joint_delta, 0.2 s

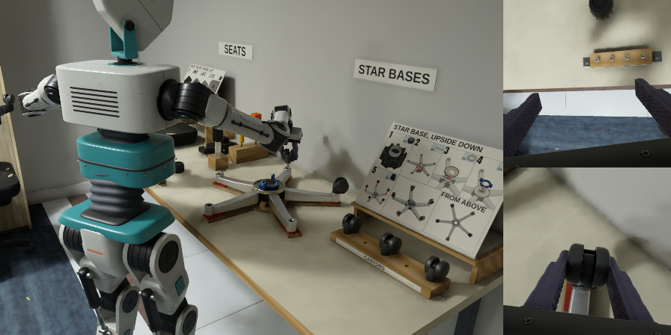R joints 57 30 -50 60 -134 61 17, 719 -295 105, 54 4 -84, 7 -100 0, 47. L joints 37 67 -44 139 53 -91 -147, 399 280 171, 40 4 -92, -41 -89 -22, 128. Torso joints 392. Base. Camera -905 -858 692, 85 39 -35, 42 -91 1

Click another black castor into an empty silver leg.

R493496498492497487499490 B500500500
